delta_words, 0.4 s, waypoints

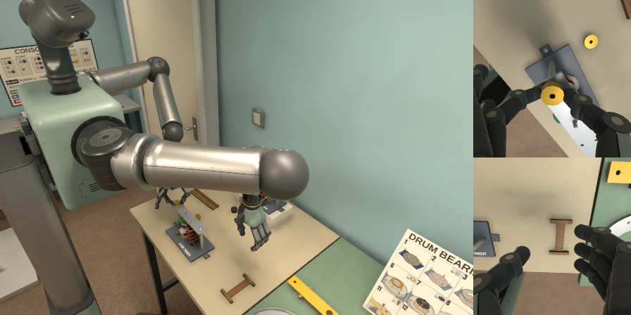R 47 750 701, -1 100 0, 71 1 -70, 51, tips 0 -35 145, 23 34 147, 0 34 147, -23 34 147. L -243 792 936, 0 100 1, 100 0 8, 22, tips 0 21 145, 23 -78 145, 0 -19 146, -23 -77 145. Base. Camera 939, 0 53 85, 100 0 0

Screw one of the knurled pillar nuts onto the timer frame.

R right 0 open 1t500500500i500500500m500500500r500500500 L right 1 down 1 away 2 cw 52 close 15t500490497i500500500m500515494r500499500 B500500500
